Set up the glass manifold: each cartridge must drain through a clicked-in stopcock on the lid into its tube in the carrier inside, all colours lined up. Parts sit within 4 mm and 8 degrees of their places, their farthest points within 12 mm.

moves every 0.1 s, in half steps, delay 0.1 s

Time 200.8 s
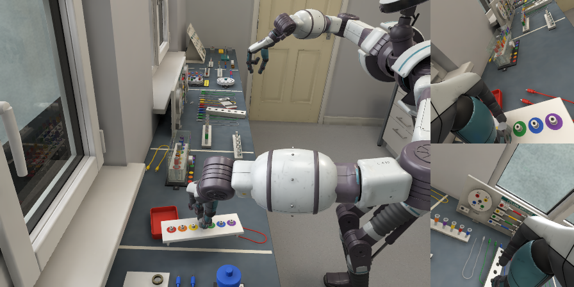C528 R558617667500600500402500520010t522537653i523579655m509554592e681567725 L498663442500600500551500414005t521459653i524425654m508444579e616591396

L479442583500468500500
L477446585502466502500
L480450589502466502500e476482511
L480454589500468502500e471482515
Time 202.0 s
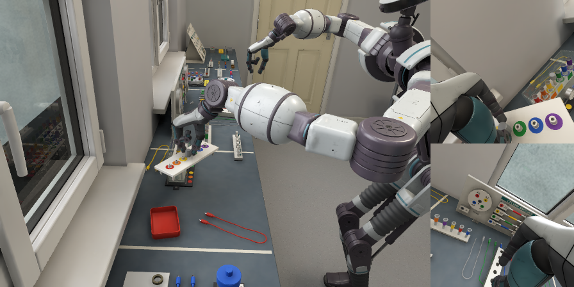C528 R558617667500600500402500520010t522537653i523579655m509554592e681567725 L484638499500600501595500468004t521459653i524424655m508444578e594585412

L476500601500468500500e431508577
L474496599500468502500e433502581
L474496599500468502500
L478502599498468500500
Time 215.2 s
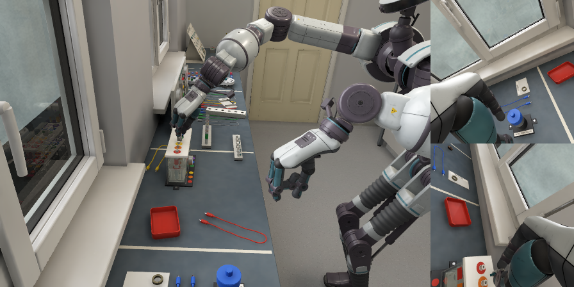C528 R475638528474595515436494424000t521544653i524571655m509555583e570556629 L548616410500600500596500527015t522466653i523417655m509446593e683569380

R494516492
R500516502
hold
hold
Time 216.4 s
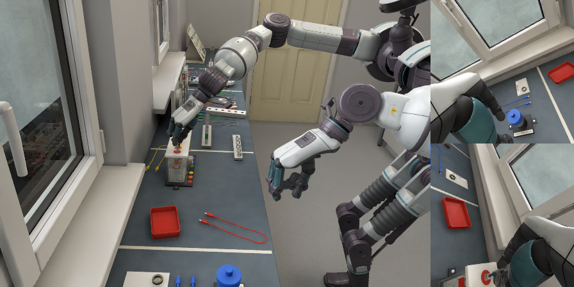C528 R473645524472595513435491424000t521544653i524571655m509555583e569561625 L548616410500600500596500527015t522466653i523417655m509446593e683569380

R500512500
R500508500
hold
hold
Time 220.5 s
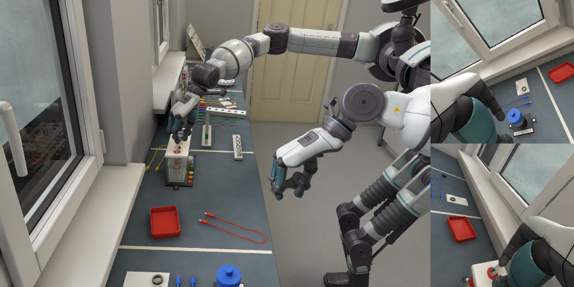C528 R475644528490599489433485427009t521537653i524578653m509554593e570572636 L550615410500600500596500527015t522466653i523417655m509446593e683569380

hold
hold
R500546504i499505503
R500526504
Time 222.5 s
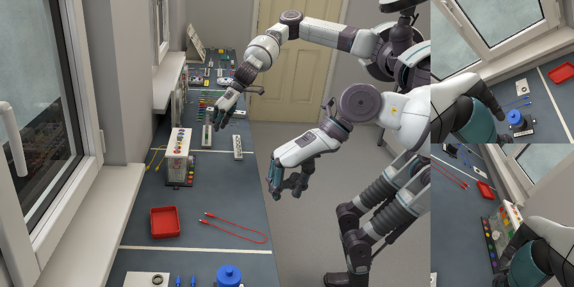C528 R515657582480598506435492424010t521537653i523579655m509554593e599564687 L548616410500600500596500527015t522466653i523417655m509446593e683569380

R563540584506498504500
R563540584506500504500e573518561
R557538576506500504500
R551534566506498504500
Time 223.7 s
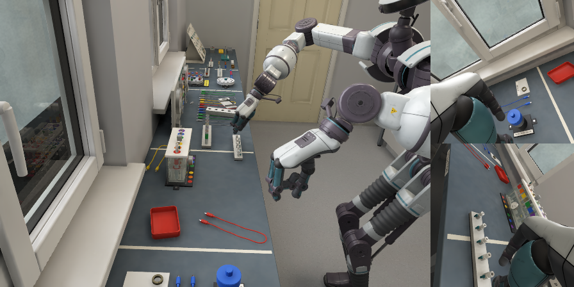C528 R537673611473595514437494422010t521537653i523579655m509554593e627575709 L548616410500600500596500527015t522466653i523417655m509446593e683569380

R500516500
R498532500498498500500
R498538500
R500532500e494514494
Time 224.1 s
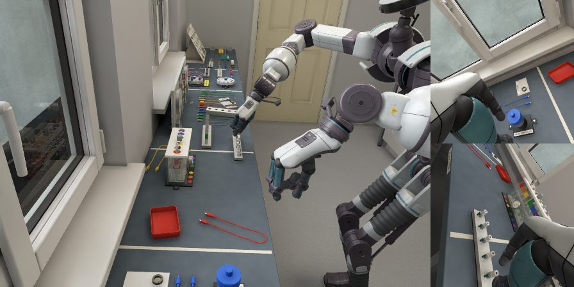C528 R537677611473595513438494422010t521537653i523579655m509554593e626577709 L548616410500600500596500527015t522466653i523417655m509446593e683569380

R502520500
R500508500
hold
Rt500502500i500496500
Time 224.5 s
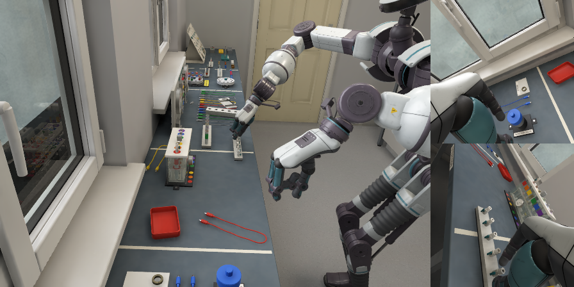C528 R537681611473595513438493422010t521537653i523579655m509554593e626579708 L548616410500600500596500527015t522466653i523417655m509446593e683568380

Rt500505500i501493500
Rt500505500i501493500
Rt500505500i501494500
Rt500505500
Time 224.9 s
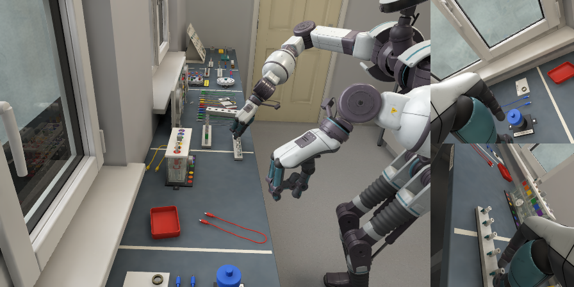C528 R537681611473595513438493422002t521541653i524573656m509554593e626579708 L548616410500600500596500527015t522466653i523417655m509446593e683568380

Rt500502499i500496499
Rt501504499i501493498m500500497
Ri501494498m500499496
Rm500499496
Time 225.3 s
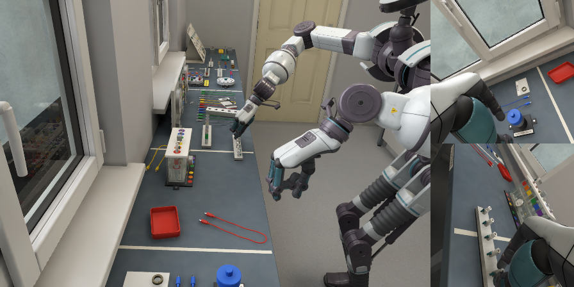C528 R537681611473595513438493422000t521543653i524570655m509554591e626579708 L548616410500600500596500527015t522466653i523417655m509446593e683568380

Rt500505498m500500496
Rm500500496
hold
Rm500501497
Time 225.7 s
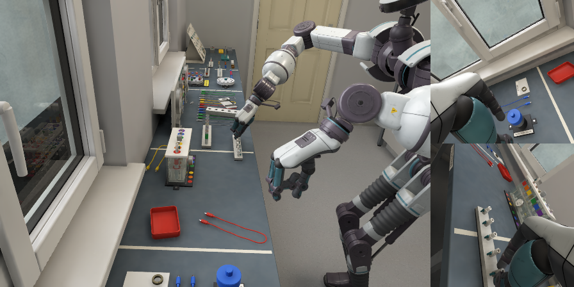C528 R537681611473595513438493422000t521543653i524570655m509554586e626579708 L548616410500600500596500527015t522466653i523417655m509446593e683568380

R500498500
R502488500
R500474500
R498460496
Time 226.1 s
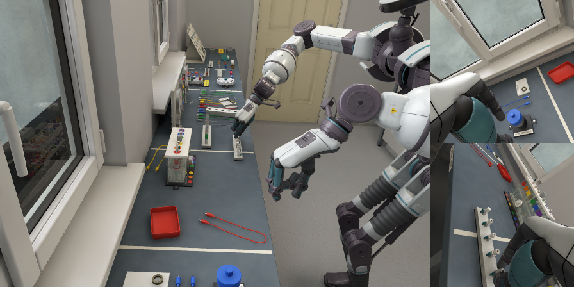C528 R537679611473595513438493422000t521543653i524570655m509555584e626579708 L548616410500600500596500527015t522466653i523417655m509446593e683568380

R492448488
R473440467
R456438444e445462464
R443442430e430462453
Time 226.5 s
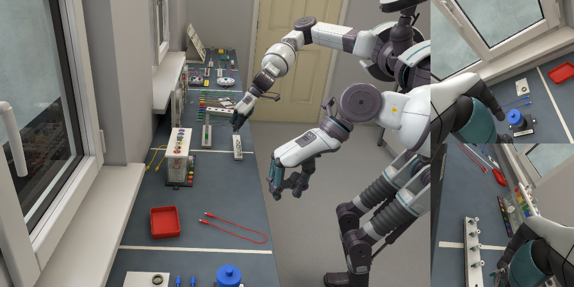C528 R533668606473595513438493422000t521543653i524570655m509555584e624573708 L548616411500600500596500527015t522466653i523417655m509446593e683568380

R437448424e426466445
R437454422e425472439
R435456421e427474435
R435464419e429480431
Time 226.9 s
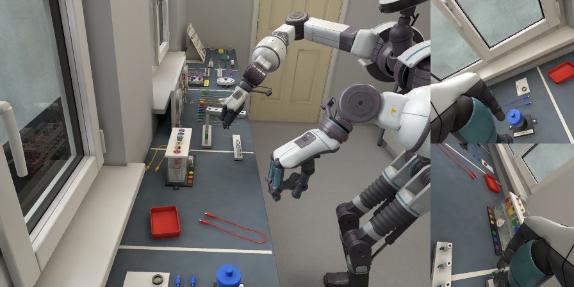C528 R520657590474596513438494422000t521543653i524570655m509555584e609566696 L548616410500600500596500527015t522466653i523417655m509446593e683569380

R435468417e431484427
R433470417500502502500e433484421
R433472417
R433470417
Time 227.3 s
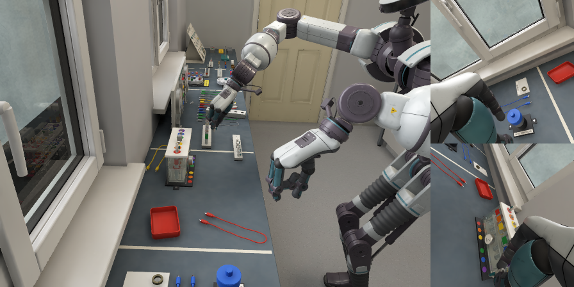C528 R506651573474596513437494422000t521543653i524570655m509555584e594562681 L548616410500600500596500527015t522466653i523417655m509446593e683569380

R435470419e447486416
R435470419e451484414
R435470417e454488412
R435470417e456494408
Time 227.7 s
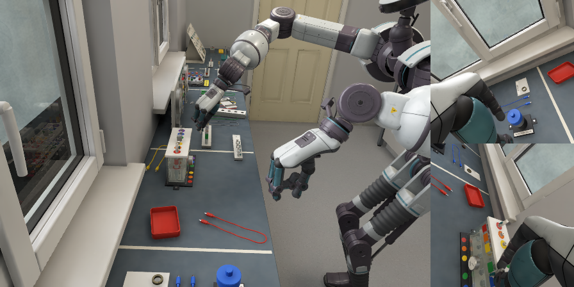C528 R492645556474596513437494422000t521543653i524570655m509555584e582558663 L548616410500600500596500527015t522466653i523417655m509446593e683569380

R435470419e462496409
R439476426e469502417
R445480436e473504423
R458490450
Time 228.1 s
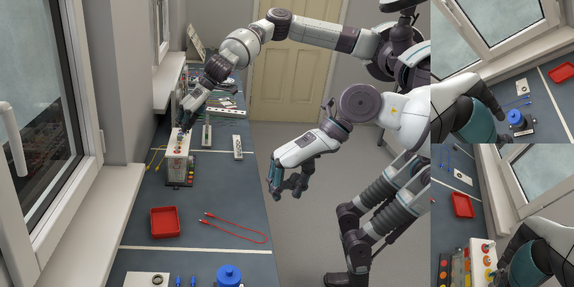C528 R478639539474596513437494422000t521543653i524570655m509555584e574557643 L548616410500600500596500527015t522466653i523417655m509446593e683569380

R468500461
R481512481
R494518494
R498512502
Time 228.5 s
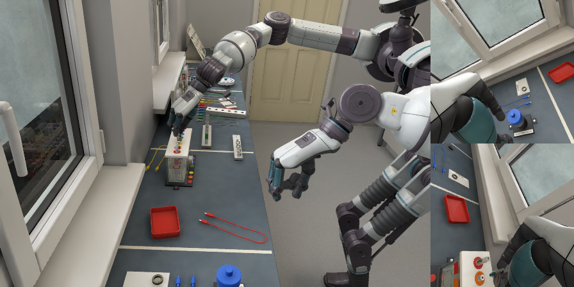C528 R472640532474596514437494423000t521543653i524570655m509555584e570560633 L548616410500600500596500527015t522466653i523417655m509446593e683569380

Rt502504499
hold
hold
R502504500500498500500
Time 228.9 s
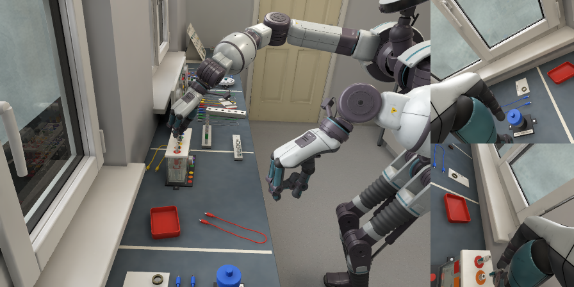C528 R472641532473595513437493422000t522543653i524570655m509555584e570561633 L548616410500600500596500527015t522466653i523417655m509446593e683569380

R502504500500494500500
R500506500500492500500
R500504500498492500500
R502506500498492500500
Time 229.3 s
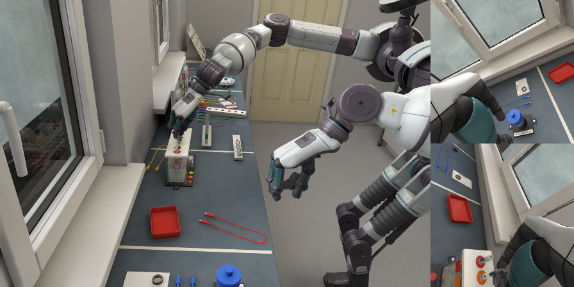C528 R472642532473595512440493420000t522543653i524570655m509555584e570562633 L548616410500600500596500527015t522466653i523417655m509446593e683569380

R500506500498492502500t500504499
R500510500500494500500
R500514500
R500514498500498500500e500504498
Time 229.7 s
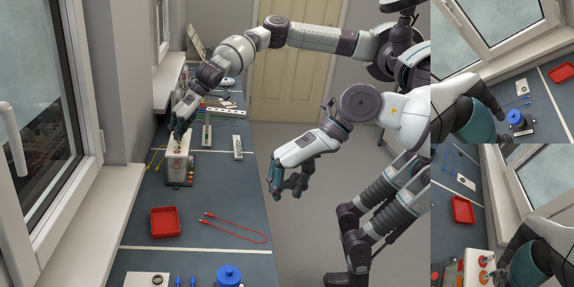C528 R473643532472595510444492417000t522543653i524570655m509555584e570564635 L548616410500600500596500527015t522466653i523417655m509446593e683569380

R500514500e500502498
R500514500
R502514500
R502510500
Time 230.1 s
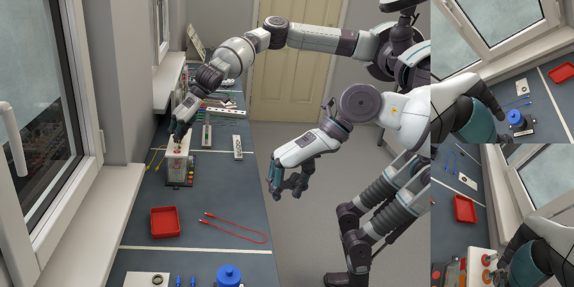C528 R473646532471595510445492417000t522543653i524570655m509555584e570565634 L548616410500600500596500527015t522466653i523417655m509446593e683568380

hold
R500500500
hold
Rt499503499i500496499
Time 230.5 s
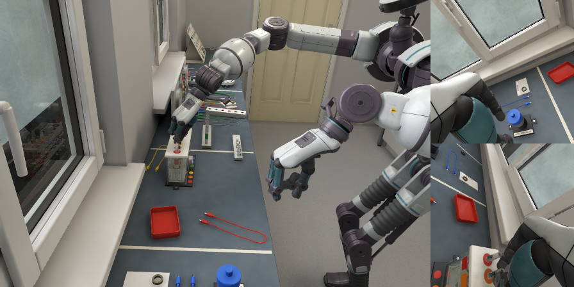C528 R473647532471595510445492417000t522543653i524570655m509555584e570566634 L548616410500600500596500527015t522466653i523417655m509446593e683568380

Rt500501500i500499500
Rt500499500i500501500
hold
Rt500499500i500501500
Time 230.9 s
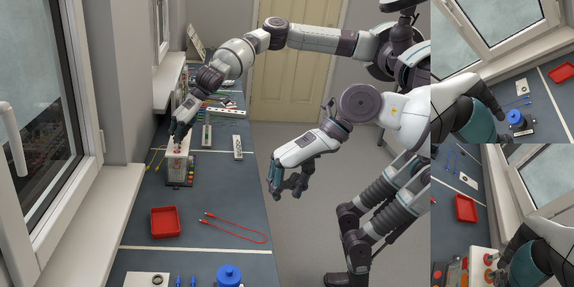C528 R473647532472595510445492417000t522542653i524571655m509555584e570566634 L548616410500600500596500527015t522466653i523417655m509446593e683568380

Rt501499500i500501500
Rt501497500i500503500
hold
Rt499498500i499505500m500500503
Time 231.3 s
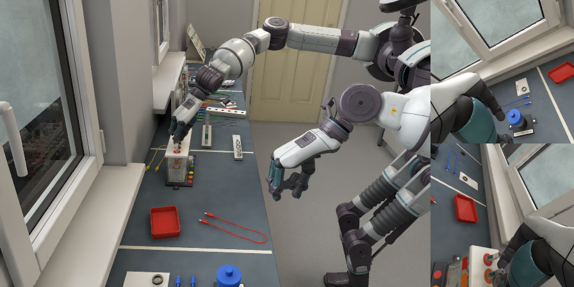C528 R473647532472595510445492417004t522540653i524573655m509555584e570566634 L548616410500600500596500527015t522466653i523417655m509446593e683568380

Rt499500500i499503500m500498505
R500498500t499501500
R500484502t500501500i500501500m500500503
R500470502498500498500t500499500i500502500m500501502
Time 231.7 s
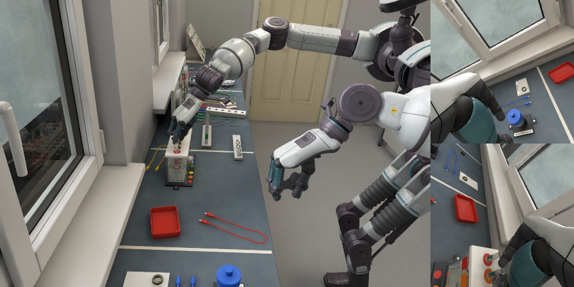C528 R473647532472595510445492417005t521539653i524576655m509553588e570566634 L548616410500600500596500527015t522466653i523417655m509446593e683568380

R502472508494500490500t500497500i500503499m500501502
R505488514487500482500m500500503
R503498518483500479500i500502500m500500503
R501502520483500479500e505532522
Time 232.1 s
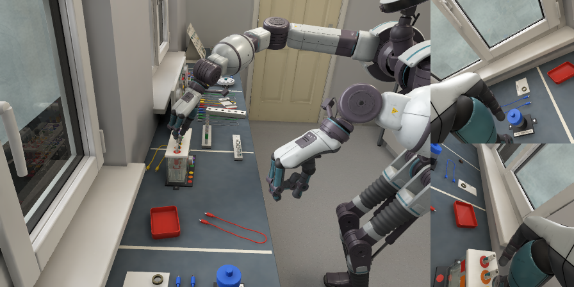C528 R474642534479598504444492417009t521537653i524579654m509554592e571566637 L548616410500600500596500527015t522466653i523417655m509446593e683568380

R501500518485500481500e505528518
R504500512487500484500e502528512
R502498508490500490500e502520510
R502502508494500492500
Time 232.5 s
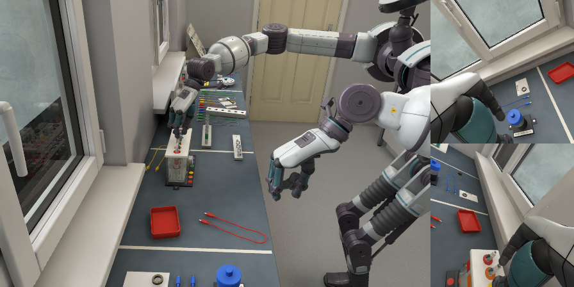C528 R475642536492599494443490418010t521537653i524580655m509554593e572572641 L548616410500600500596500527015t522466653i523417655m509446593e683569380

hold
hold
hold
hold
R498508500
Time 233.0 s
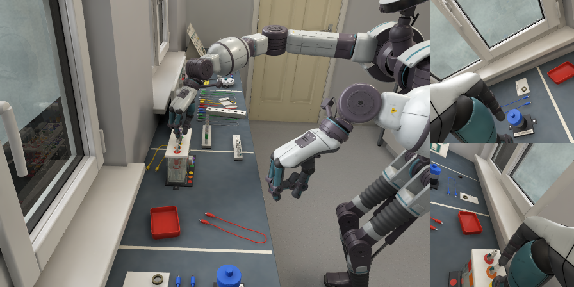C528 R475643537494600492443490419010t521537653i524580655m509554593e572574641 L548616410500600500596500527015t522466653i523417655m509446593e683569380

R496516500
R496524500
R498530502
R500540504i499500500
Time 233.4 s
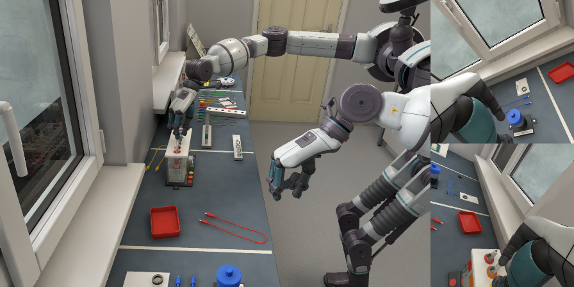C528 R474644537494599491443489419009t521537653i524579655m509554593e572576641 L548616410500600500596500527015t522466653i523417655m509446593e683569380

R498548504
R498556504i499501501
R498562504i499502501
R498564504
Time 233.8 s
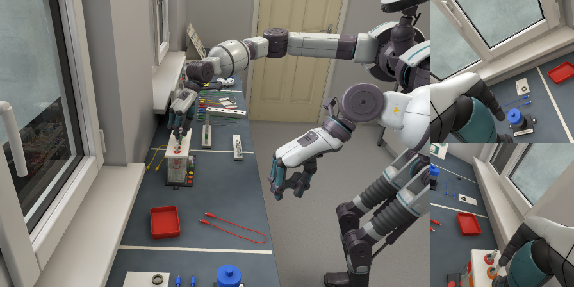C528 R474644537492599489443486419009t521537653i524578654m509554593e572578641 L549615410500600500596500527015t522466653i523417655m509446593e683569380

Ri499503502
hold
Ri499504502
R498560504i499505502
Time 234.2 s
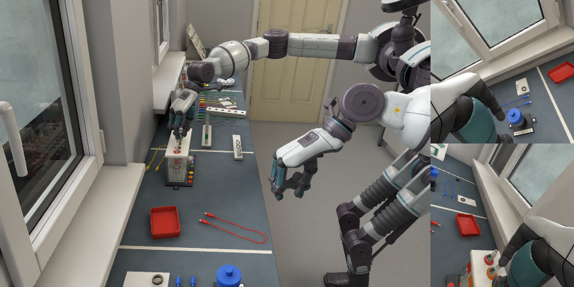C528 R474644537491599487443485419008t521537653i524577654m509554593e572579642 L549616410500600500596500527015t522466653i523417655m509446593e683569380

R498546504
R498526504i499506502e496486488
R498500502i499505502e496470488
R502474506510500498500
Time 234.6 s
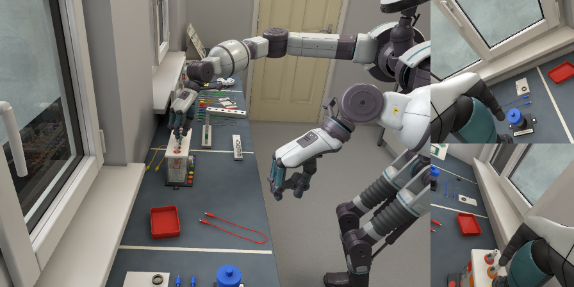C528 R475644537492599488443486419009t521537653i523579655m509554593e572578642 L549616410500600500596500527015t522466653i523417655m509446593e683569380

R523464527510502502500
R552470552508504506500i500498499
R571498571506504506500i501497498
R575522577506502506500e542470588
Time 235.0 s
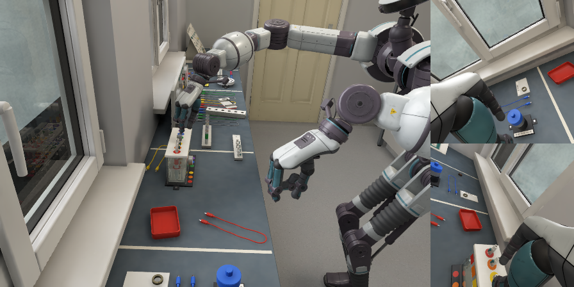C528 R481639544490599495442490419011t521537653i523581656m509554593e575569649 L548616410500600500596500527015t522466653i523417655m509446593e683569380

R573542577506502506500i500499500e543476582
R571546573508502506500
R571546571508502506500
R573546573506502504500
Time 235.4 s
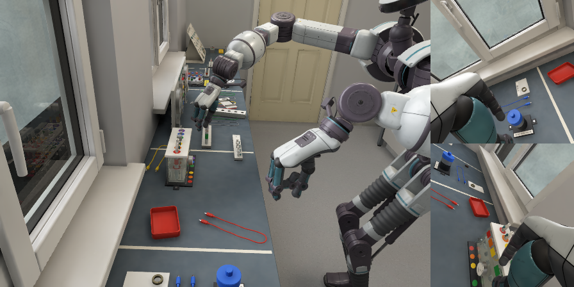C528 R497646560485599500441491420010t521537653i523580655m509554593e584564668 L548616410500600500596500527015t522466653i523417655m509446593e683569380

R575546575506504504500
R573546575506504504500e553516568
R573548573506502506500e559518570
R571548571506502506500
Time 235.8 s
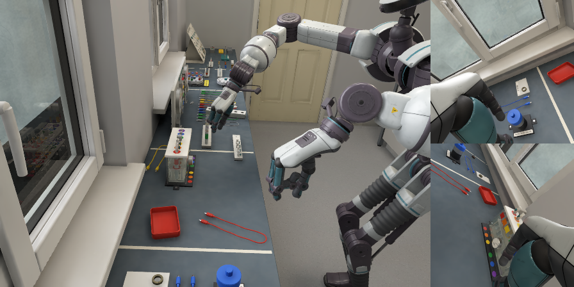C528 R512655576480598505439492421010t521537653i523579655m509554593e596567683 L548616410500600500596500527015t522466653i523417655m509446593e683569380

R573548571508502504500
R571544571508504504500
R565542565506504506500
R558540558506502506500
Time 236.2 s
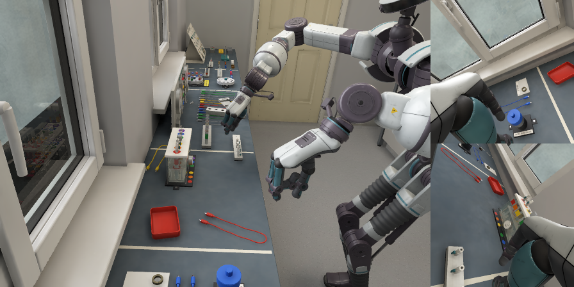C528 R527665591476597510438493422010t521537653i523579655m509554593e610573697 L548616410500600500596500527015t522466653i523417655m509446593e683569380

R548534546506502504500e547518534
R535530535504502502500e535512525
R519526521
R508524510502500500500
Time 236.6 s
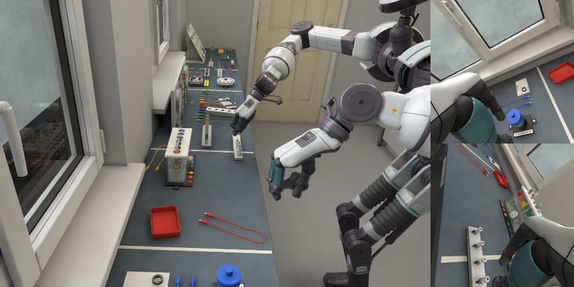C528 R536671601473595513437493423010t521537653i523579655m509554593e621579705 L548616410500600500596500527015t522466653i523417655m509446593e683569380

hold
R500506500
hold
hold
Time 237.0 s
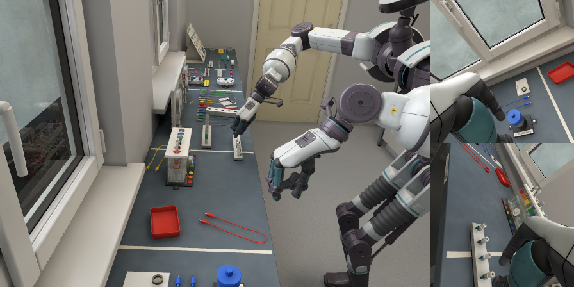C528 R537674601473595514437494423010t521537653i523579655m509554593e622580706 L548616410500600500596500527015t522466653i523417655m509446593e683569380

R500516500500498500500
R498530500500496500500
R498536500
R498532500
R502520500
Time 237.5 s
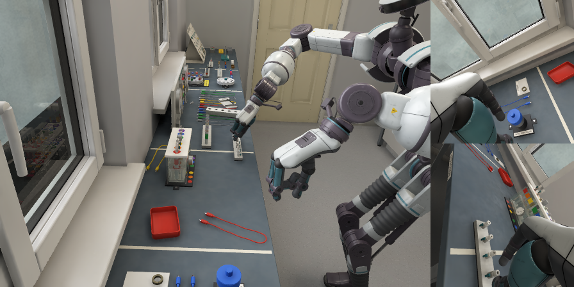C528 R536678601473595514438494421010t521537653i523579655m509554593e621583705 L548616410500600500596500527015t522466653i523417655m509446593e683569380

R500506500
hold
Rt500501500i500497500
Rt500504500i501494500
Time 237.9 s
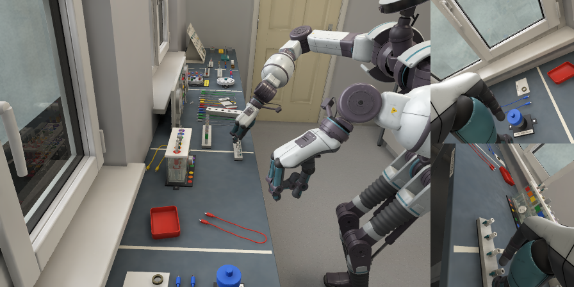C528 R536681601473595513438494421010t521537653i523579655m509554593e621585705 L548616410500600500596500527015t522466653i523417655m509446593e683569380

Ri501494500
Rt500504500i501494500
Rt500504500
hold
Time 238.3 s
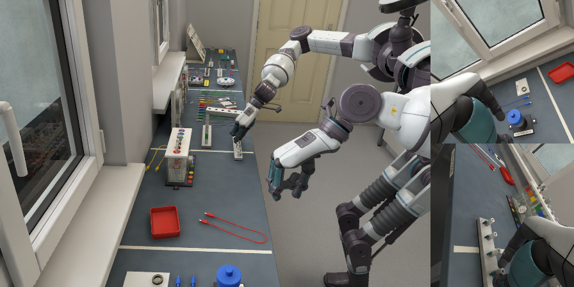C528 R536681601473595513438494421004t522540653i524574655m509554593e621585705 L548616410500600500596500527015t522466653i523417655m509446593e683569380

Rt500504500
Rt500501500i500497499
Rt500503499i501493498m500500498
Rm500499496
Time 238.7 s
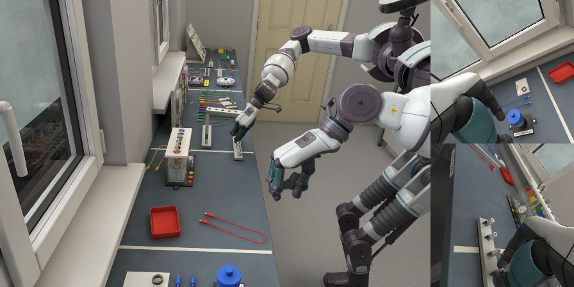C528 R536681601473595513438494421000t522543653i524571655m509554593e621585705 L548616410500600500596500527015t522466653i523417655m509446593e683569380

Rt500504499
Rt501505499m500500496
Rm500500496
Rm500500496
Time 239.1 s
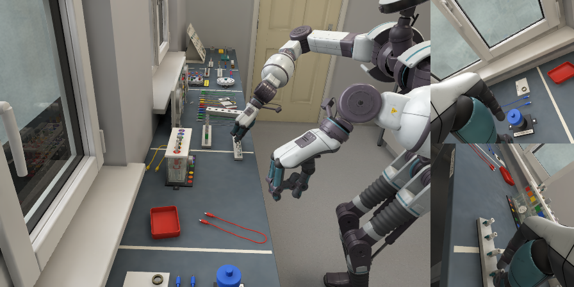C528 R536681601473595513438494421000t521543653i525569655m509553588e621585705 L548616410500600500596500527015t522466653i523417655m509446593e683569380

hold
R500498500m500501498
R500488500
R500476500
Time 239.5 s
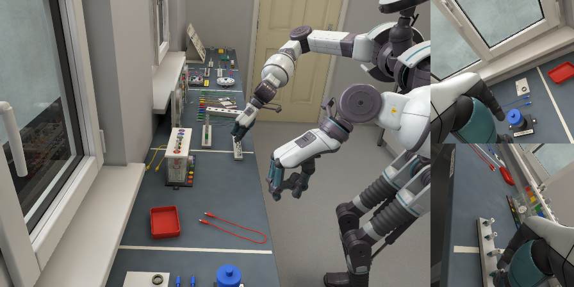C528 R536681601473595513438494421000t522543653i525569655m509554584e621585705 L548616410500600500596500527015t522466653i523417655m509446593e683569380

R498460496e500468504
R492448490
R471440469
R450440450
